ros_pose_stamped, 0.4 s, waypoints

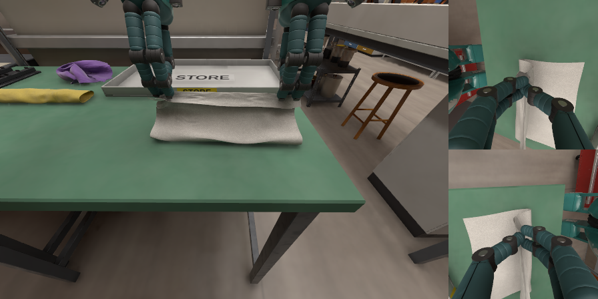R 442 -103 81, -34 -1 -94, -94 2 34, 0, tips 0 -6 146, 12 5 147, -12 3 147. L 445 98 84, -35 -1 -94, 94 -3 -35, 0, tips 0 4 145, 12 0 146, -12 -6 147. Base. Head 0 43. Camera 191 0 184, 73 0 -68, 0 -100 0
right_pose: {position: {x: 0.4417, y: -0.1031, z: 0.0811}, orientation: {x: 0.689, y: -0.705, z: -0.117, w: 0.124}}
right_gripper: {position: 0.0000}
right_thumb: {thumb_x: 0.0000, thumb_y: -0.0062, thumb_z: 0.1462}
right_index: {index_x: 0.0115, index_y: 0.0045, index_z: 0.1471}
right_middle: {middle_x: -0.0115, middle_y: 0.0035, middle_z: 0.1472}
left_pose: {position: {x: 0.4450, y: 0.0976, z: 0.0835}, orientation: {x: -0.705, y: -0.687, z: 0.128, w: 0.120}}
left_gripper: {position: 0.0000}
left_thumb: {thumb_x: 0.0000, thumb_y: 0.0035, thumb_z: 0.1449}
left_index: {index_x: 0.0115, index_y: -0.0004, index_z: 0.1455}
left_middle: {middle_x: -0.0115, middle_y: -0.0060, middle_z: 0.1472}
base: {forward: 0.0000, left: 0.0000, turn_left: 0.000}
head: {pan: -0.001, tilt: 0.748}

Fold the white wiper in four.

right_pose: {position: {x: 0.4694, y: -0.1041, z: 0.0561}, orientation: {x: 0.686, y: -0.701, z: -0.137, w: 0.143}}
right_gripper: {position: 0.0006}
right_thumb: {thumb_x: 0.0000, thumb_y: 0.0070, thumb_z: 0.1398}
right_index: {index_x: 0.0115, index_y: -0.0057, index_z: 0.1425}
right_middle: {middle_x: -0.0115, middle_y: -0.0068, middle_z: 0.1427}
left_pose: {position: {x: 0.4724, y: 0.0965, z: 0.0588}, orientation: {x: -0.702, y: -0.684, z: 0.146, w: 0.138}}
left_thumb: {thumb_x: 0.0000, thumb_y: -0.0065, thumb_z: 0.1399}
left_index: {index_x: 0.0115, index_y: 0.0050, index_z: 0.1430}
left_middle: {middle_x: -0.0115, middle_y: 0.0038, middle_z: 0.1427}
base: {forward: 0.0000, left: 0.0001, turn_left: 0.000}
